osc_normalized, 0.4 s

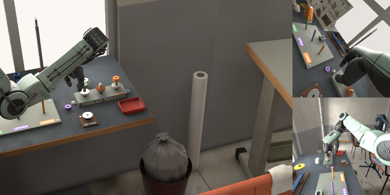R 490 -226 889, 5 -5 -100, 55 83 -1, 17, tips 19 31 148, 20 82 150, 8 52 89, -13 48 80. Camera -969 -651 1916, 81 9 -58, 12 -99 1

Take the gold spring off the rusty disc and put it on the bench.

[0.194, -0.292, 0.015, -0.209, -0.209, -0.334, 0.70, 0.000, 0.000, 0.000, 0.000, 0.000, 0.000, 0.000, 0.000, 0.000, 0.000, 0.000, 0.000]
